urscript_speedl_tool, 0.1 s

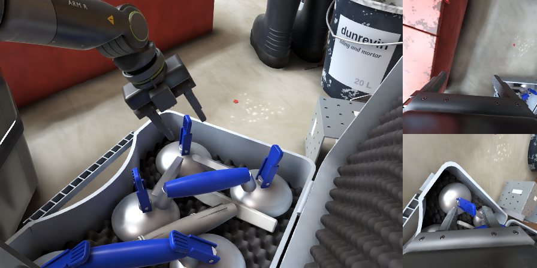R -15 383 528, 46 88 14, 84 -48 26, 58. L -182 163 872, 0 100 0, 88 0 -47, 110. Camera 508, 3 61 79, 100 -4 0

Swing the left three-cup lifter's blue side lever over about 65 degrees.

speedl(in_tool([0.003, 0.033, -0.120, 0.00, 0.00, 0.00]), a=5) # right
rq_move(121) # right
speedl(in_tool([0.001, -0.001, 0.000, 0.00, 0.00, 0.00]), a=5) # left
rq_move(0) # left
